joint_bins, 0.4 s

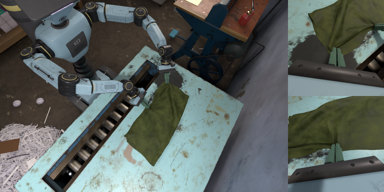R joints 102 6 -124 69 -117 43 80, 672 -21 867, 72 9 -69, 12 -99 0, 2. L joints 91 37 -101 64 -66 39 -28, 677 207 874, 51 -48 -72, -69 -72 -1, 2. Torso joints 171. Camera 814 -338 1803, -20 35 -91, 81 58 5

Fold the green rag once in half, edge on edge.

132 130 130 130 133 130 124 8 131 128 128 128 128 131 129 7 128
